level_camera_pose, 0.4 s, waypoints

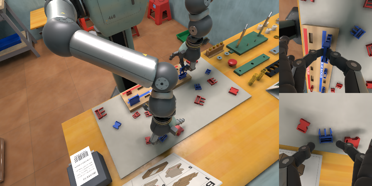R 21 593 221, 1 100 0, 71 0 71, 45, tips 0 -32 145, 23 99 132, 0 30 147, -23 97 134. L 150 536 524, -8 98 16, 48 18 -86, 0, tips 0 7 143, 23 -81 144, 0 -7 145, -23 -78 145. Base. Camera 646, -10 80 59, 99 12 0
R505648305501600500571500571045t500500500i500500500m500500500r500500500 L537634381492598516548518414000t500500500i500500500m500500500r500500500 B500500500

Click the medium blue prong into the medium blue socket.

R505654306501600500570500571044i500504496r500504496 L538637381492598516548518414000t500474484m500540468
